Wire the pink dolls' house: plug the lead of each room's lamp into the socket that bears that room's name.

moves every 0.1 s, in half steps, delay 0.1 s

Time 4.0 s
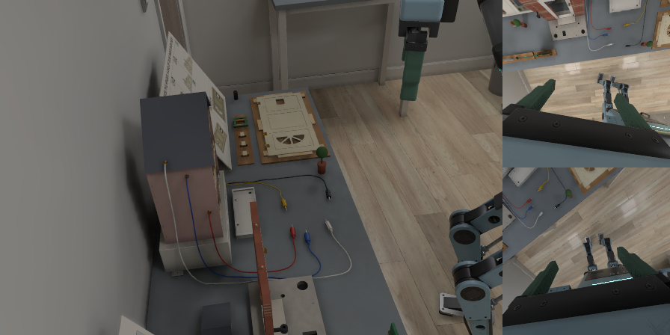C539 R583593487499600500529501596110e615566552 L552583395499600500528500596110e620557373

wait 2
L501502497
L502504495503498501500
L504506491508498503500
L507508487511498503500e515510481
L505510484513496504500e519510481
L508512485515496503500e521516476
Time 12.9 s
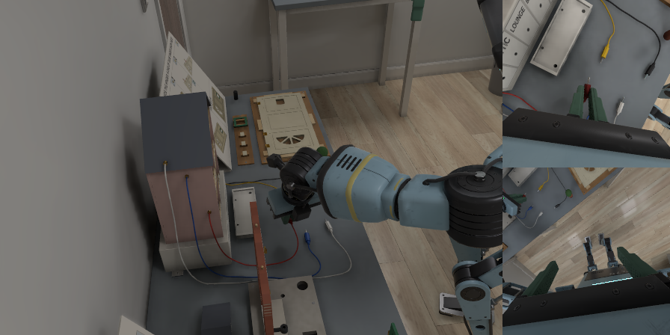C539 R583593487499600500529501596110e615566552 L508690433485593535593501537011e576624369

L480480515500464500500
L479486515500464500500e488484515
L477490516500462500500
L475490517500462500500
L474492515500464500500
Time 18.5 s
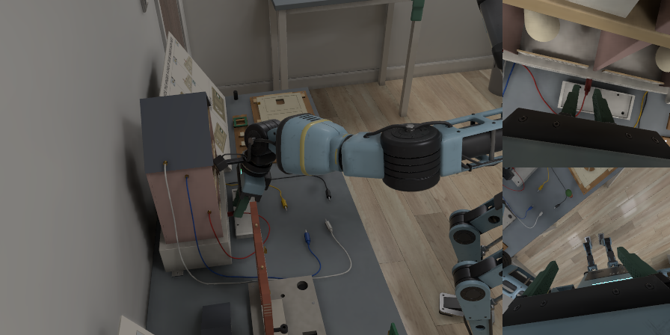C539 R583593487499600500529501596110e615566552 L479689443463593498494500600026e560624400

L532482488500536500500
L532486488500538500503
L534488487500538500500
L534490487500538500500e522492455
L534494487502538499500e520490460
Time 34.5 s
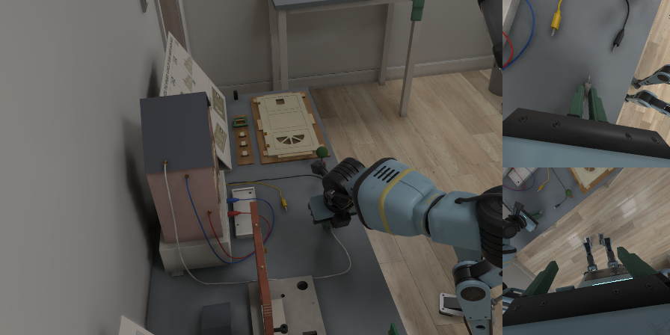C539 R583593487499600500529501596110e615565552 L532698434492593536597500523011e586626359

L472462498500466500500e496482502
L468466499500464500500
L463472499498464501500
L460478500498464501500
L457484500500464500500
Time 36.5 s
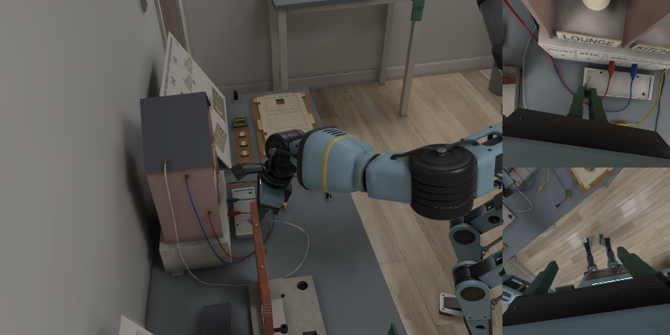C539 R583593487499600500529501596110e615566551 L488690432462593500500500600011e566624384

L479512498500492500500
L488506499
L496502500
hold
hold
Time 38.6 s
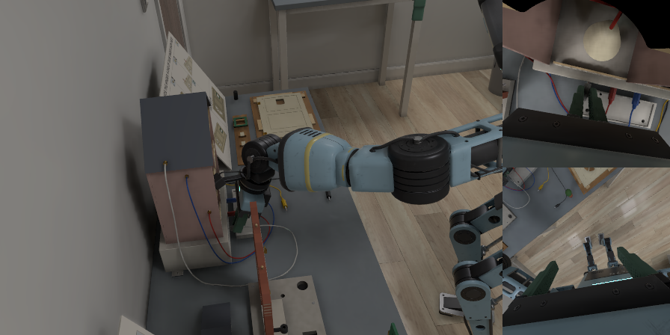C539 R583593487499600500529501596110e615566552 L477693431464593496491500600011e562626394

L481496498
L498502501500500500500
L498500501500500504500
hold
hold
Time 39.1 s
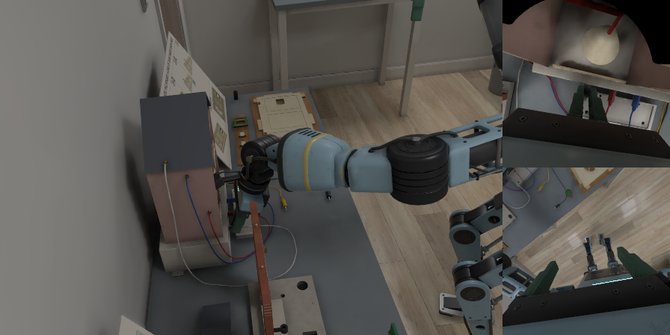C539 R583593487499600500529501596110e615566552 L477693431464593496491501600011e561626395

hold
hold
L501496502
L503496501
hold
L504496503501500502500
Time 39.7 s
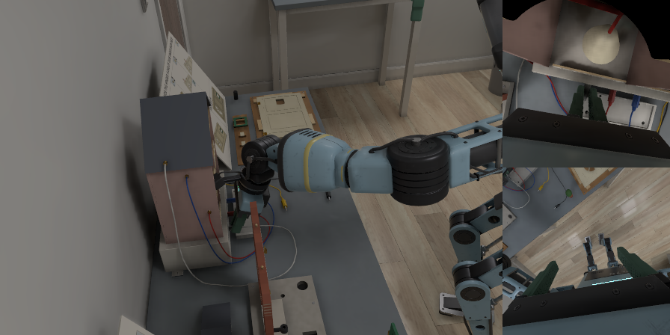C539 R582593487500600500529501596110e615566552 L477693431463593496491501600011e562626394

hold
hold
L500498500
hold
hold
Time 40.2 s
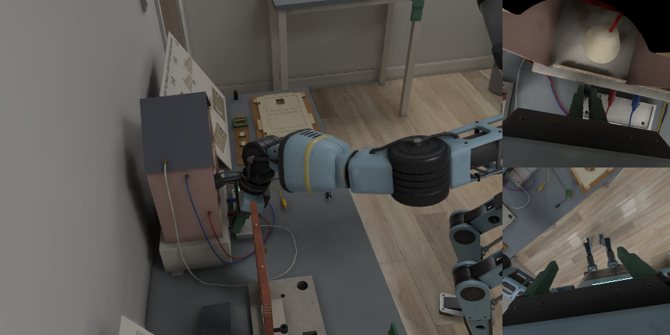C539 R583593487499600500529501596110e615566552 L477693431463593496491500600011e562626394

hold
L500500500
hold
hold
hold
L500500500500500500515
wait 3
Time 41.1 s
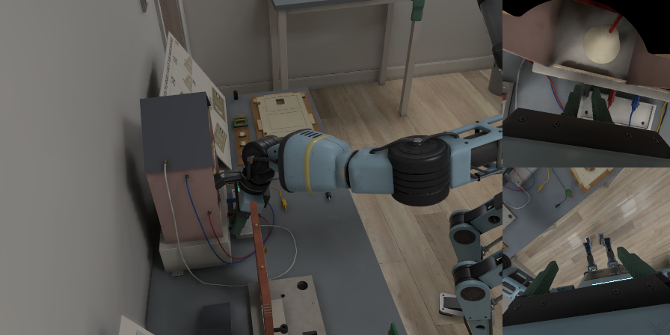C539 R583593487499600500529501596110e615566552 L477693431463593497491500600026e562626394

hold
L508490503
L519474506500498500500
L524468512500488500500
L524472517500474500500
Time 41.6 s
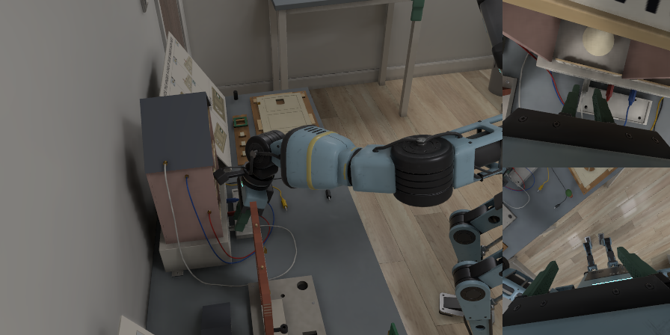C539 R583593487499600500529501596110e615566552 L479689432463593496489500599026e562625392

L524480517500466500500
L523484519500464500503
L523490519499462498500
L523490519499462498500e490488528
L523492519500462500500
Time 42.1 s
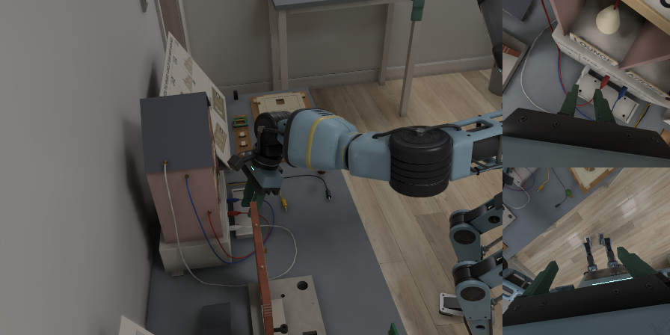C539 R583593487499600500529501596110e615566552 L486685437466593484458500591029e561622394

L524492521500462500500
L524496521500462500500
L525496523500462500500
L524498521500462500500
L524500521500462500500
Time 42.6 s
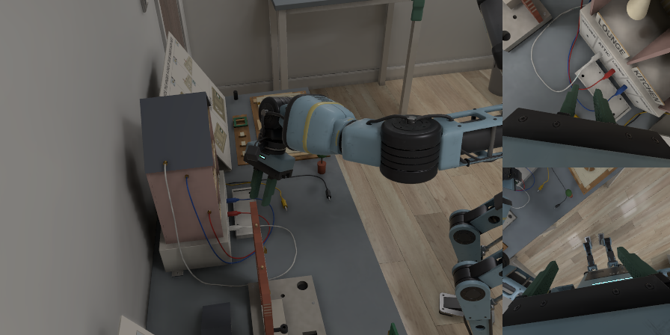C539 R583593487499600500529501596110e615566552 L493683443474593473428500570029e559621401

L523500522499462498500e495494534
L523500524499462498500
L523502524500464500500
L524506521500462500503
L522504520500462500500
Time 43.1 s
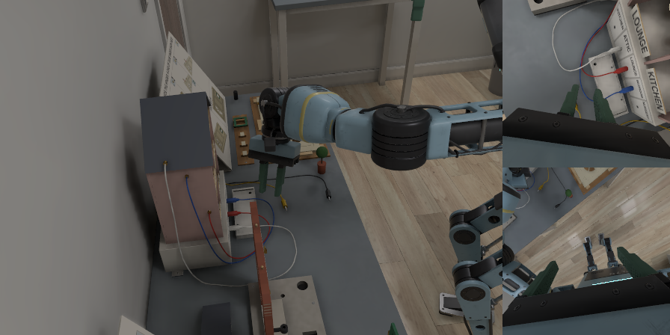C539 R583593487499600500529501596110e615566552 L499684449485593466408500540029e558621410

L523506524500462500500
L523510522500462500500
L522512520500464500500
L519516519500464500500
L515518517500464500500
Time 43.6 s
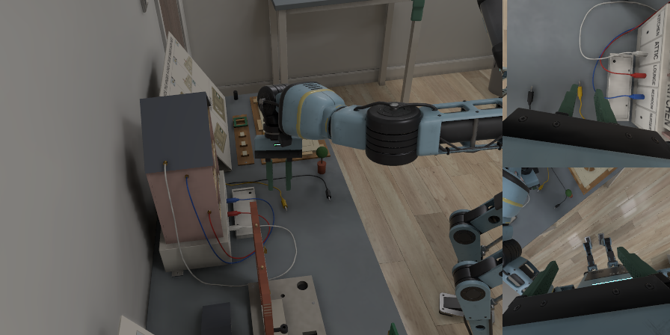C539 R583593487499600500529501596110e615566552 L505686455498593463400500505032e557624418

L513518512499472498500
L505514506500482500500
L502510504500490500500
hold
hold
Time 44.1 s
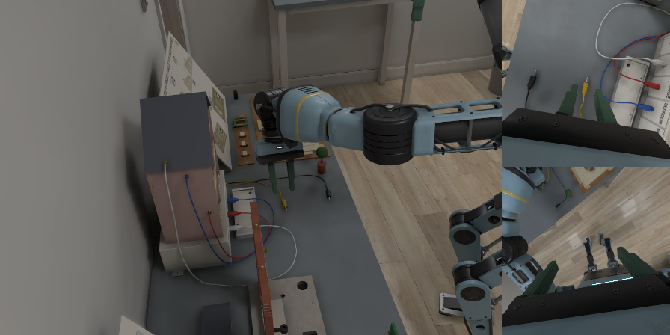C539 R583593487499600500529501596110e615566552 L507690457506593463401500485032e557627423

hold
L499508498
L499520498500498500495e500502504
L500534500
L498542501499498503500
L500540500
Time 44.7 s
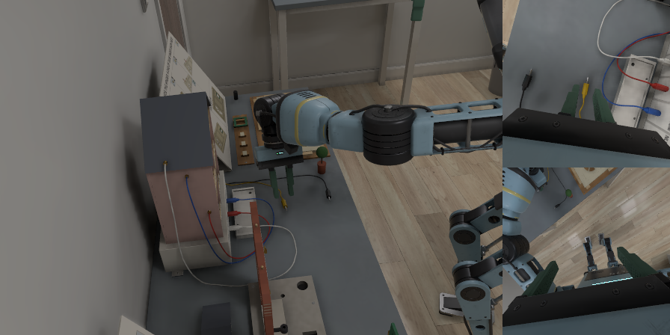C539 R583593487499600500529501596110e615566552 L507695457506593463401500484027e557628424

L500530500
L500518500
L498508501
L498504501
hold
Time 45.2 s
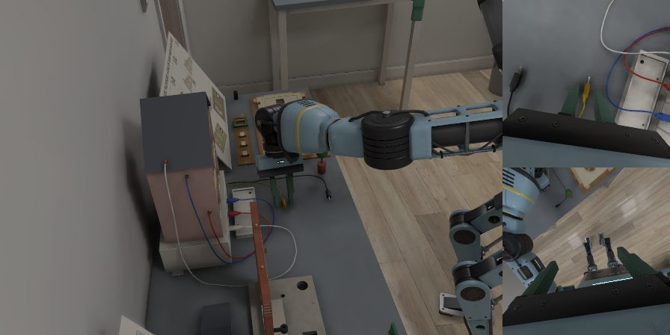C539 R583593487499600500529501596110e615566552 L507701457506593463401499484027e558632426

L500504500
L500504500500500500473
hold
hold
hold
hold
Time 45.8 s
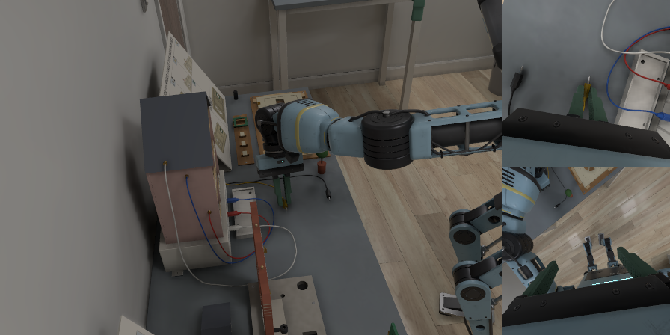C539 R583593487499600500529501596110e615566552 L507701457506593463401500484010e558632426

hold
L497484499500504500500
L497462499500508500500
L499432498500516500500
L499412498500524500500
L497404499500530500500e500442473
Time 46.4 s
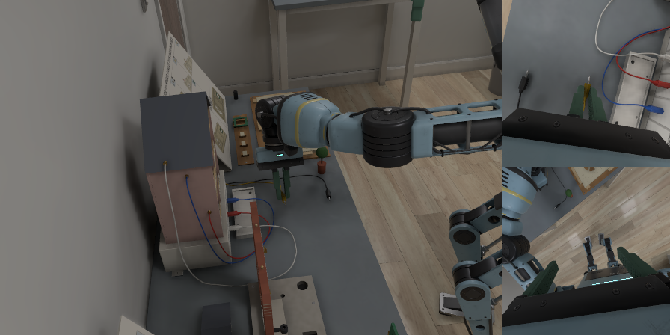C539 R583593487499600500529501596110e615566552 L507693457503593462400500491010e557628423

L496406497499534498500e502440477
L495410496499536498500
L494414496500536500500
L489414492500536500500
L487414488500536500500
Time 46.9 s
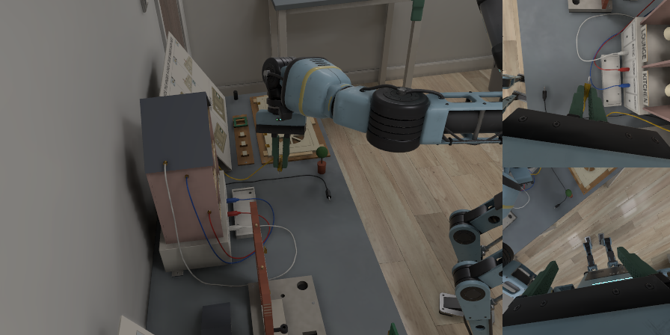C539 R583593487499600500529501596110e615566552 L506667456491593463403499522010e557614416

L483418480500534500500e511458474
L477428469499534498500e512460471
L472448449499536498500e515470454
L472470431500536500500
L472492420501536502500
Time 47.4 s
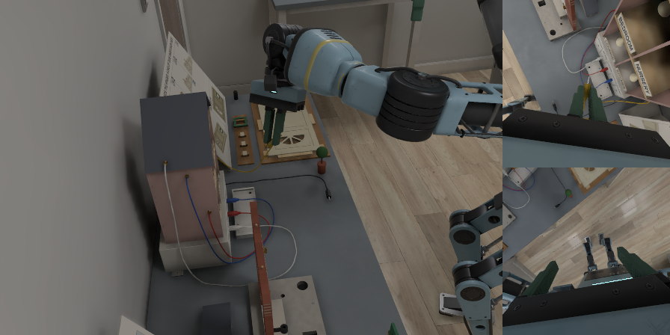C539 R583593487499600500529501596110e615566552 L501648449480593468416500554010e560604407

L478516422500536500500
L479538428500534500500
L481554436500534500500
L481566449500536500500
L482574460500536500500e515528459
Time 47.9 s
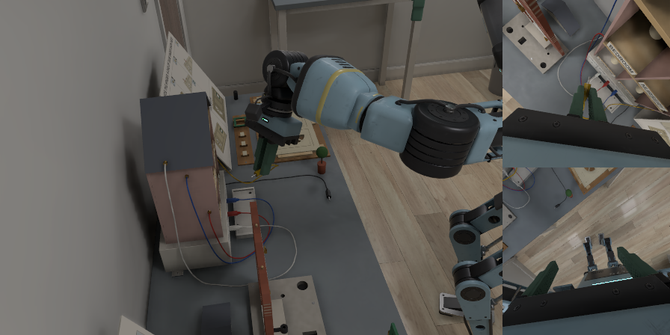C539 R583593487499600500529501596110e615566552 L494653429470593477438500579010e565608388

L483580471500536500500
L483582480500536500500
L483584484500536500500
L482584487500536500500
L481580489500532500500
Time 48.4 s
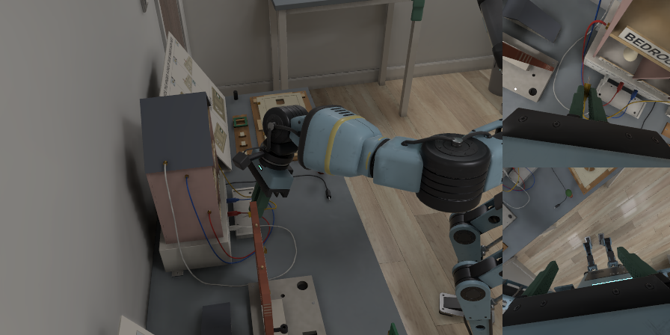C539 R583593487499600500529501596110e615566552 L489675421464593488469501595010e568618379

L479570495501528502500e500528500
L481550498501520502500e496516506
L486534498500510500500
L490518498500504500500
L495512498
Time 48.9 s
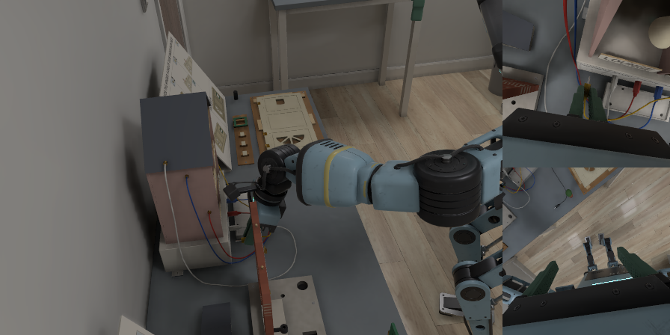C539 R583593487499600500529501596110e615566552 L484691419462593496490500600010e568625380

hold
L498500501
hold
hold
hold
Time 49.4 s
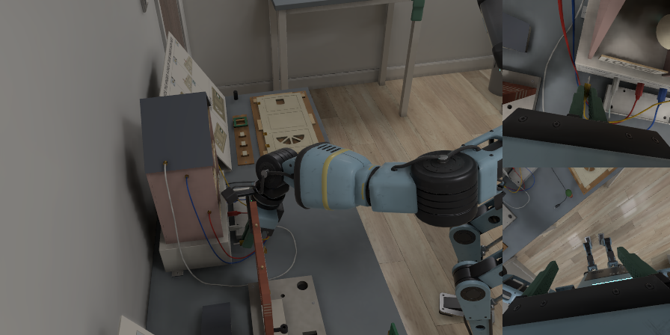C539 R583593487499600500529501596110e615566552 L483693419462593496491500600010e568626381

L498500501
L495500503
L493500504502502499500
L494500501
L493500499500500500500
L490500498
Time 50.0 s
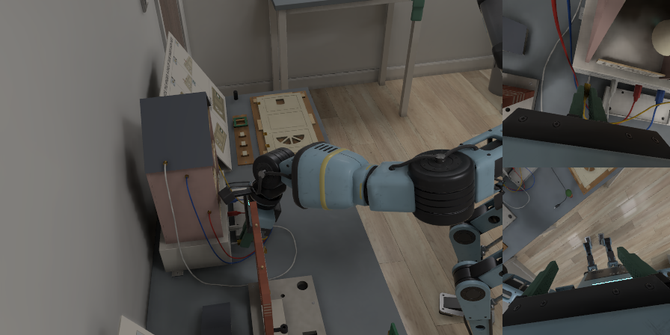C539 R583593487499600500529501596110e615566552 L482693419463593497492500600010e567626382

L488500499
L488500499
L487500500
L484500499
L484500499
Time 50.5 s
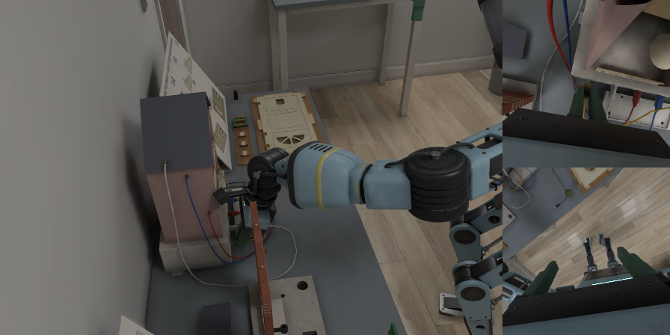C539 R583593487499600500529501596110e615566552 L479693419463593497491500600010e566626384

L484500499
L481500498
L479500498
L481500498
L498502501501500502500
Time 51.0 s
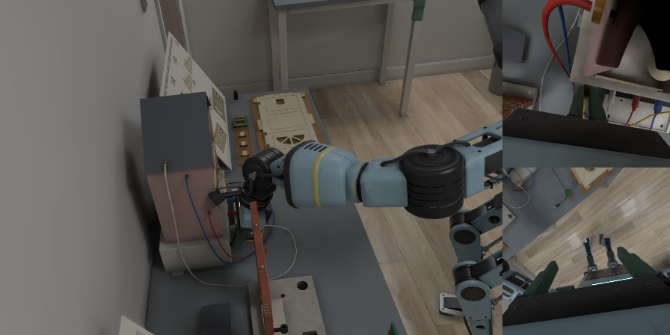C539 R583593487499600500529501596110e615566552 L478693419465594497492500600010e564627387

L497500499
hold
hold
hold
hold
L500498500500500504500
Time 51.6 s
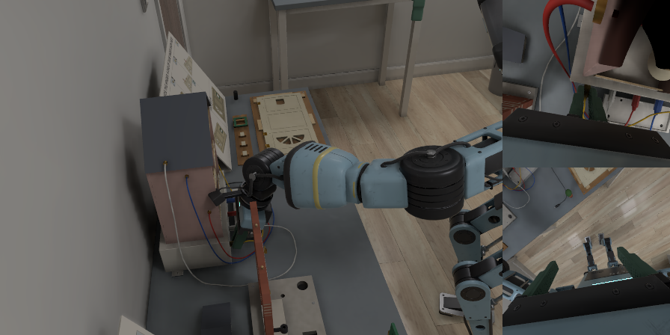C539 R583593487499600500529501596110e615566552 L478693419464593497492500600010e565627386

L503498501
hold
hold
L503498501500500500516
hold
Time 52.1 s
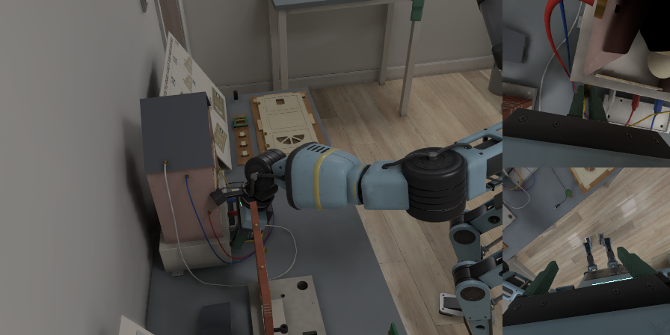C539 R583593487499600500529501596110e615566552 L478693419462593497492500600010e565627385

hold
hold
L503500501
L512488505
L523474511499496498500
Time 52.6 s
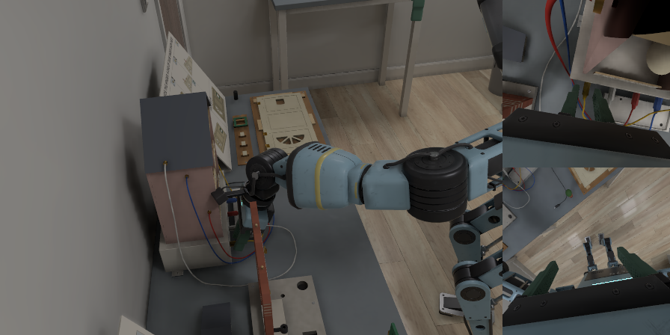C539 R583593487499600500529501596110e615566552 L479693419462593497492500600026e566627385

L537470519499482498500
L547474530501470497500
L550480537501464497500
L550486537501462497500
L550488537501462497500e490488516
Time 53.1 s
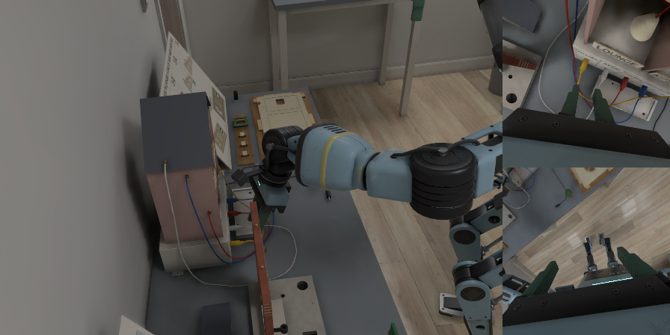C539 R583593487499600500529501596110e615566552 L490686427465593489469500595026e567623383

L550490537501462497503e491486518
L551494539501464497500
L550496540501464497500
L551498539501462497500
L550496540501462497500
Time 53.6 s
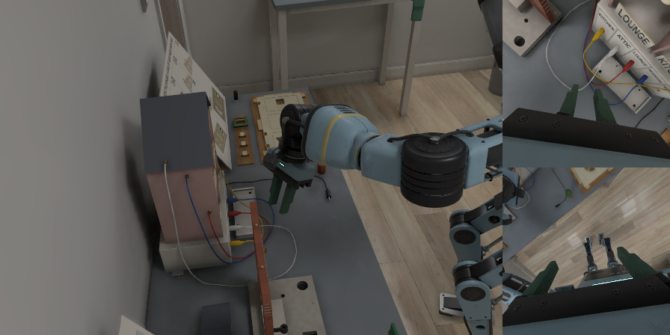C539 R583593487499600500529501596110e615565552 L504684437473594479438500579029e564621387

L550498542501462497500
L552500541501462497500e490498528
L550502540503462496500e489498531
L550504540503462496500e491502527
L550504540502462499500e490506530
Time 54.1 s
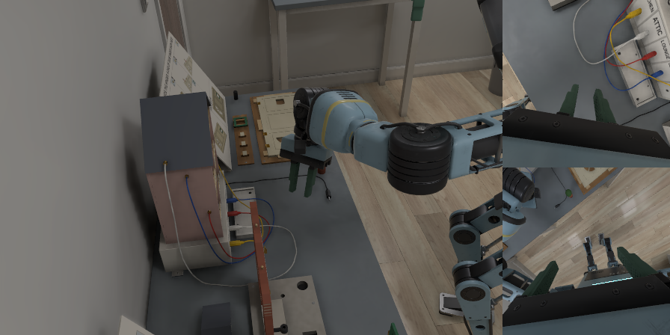C539 R583593487499600500529501596110e615566552 L518684448484595473414500551029e561621395

L550506542502462499500e491508531
L550510542502462499500e491510531
L550512540502464499503e493510530
L546518537502464499500
L540516534502466499500
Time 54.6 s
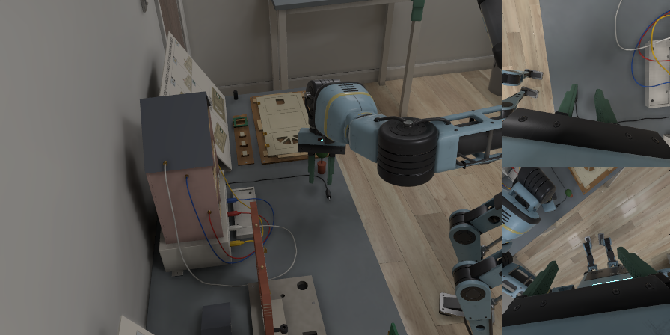C539 R583593487499600500529501596110e615566552 L531686460494595470402500519032e559623403

L529522521502476499500
L513516512502486499500
L505510504502492499500
hold
hold
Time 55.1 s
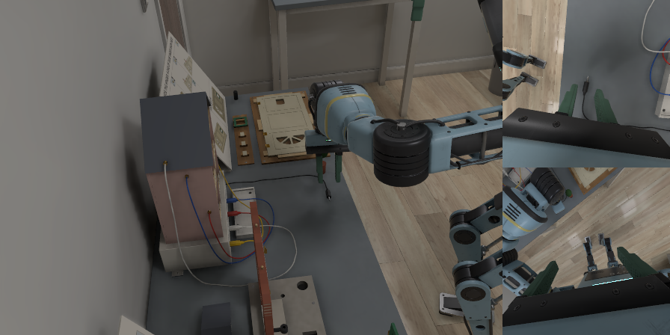C539 R583593487499600500529501596110e615565552 L536690464500596471400500501032e558627407

L500508500
L498520501500500500495
L498534501
L498542501498500501496
L498538501
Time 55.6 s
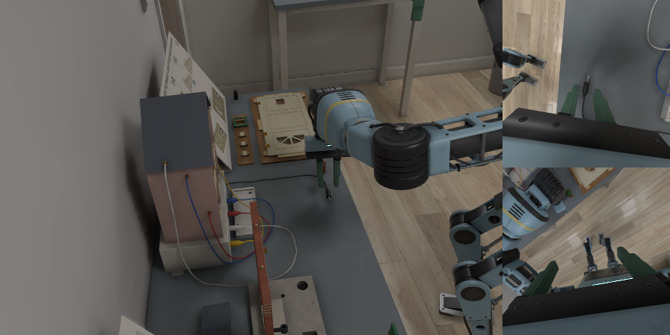C539 R583593487499600500529501596110e615565552 L536695464500596471400501501026e558629408

L500528500
L500518500
L500510500
hold
hold
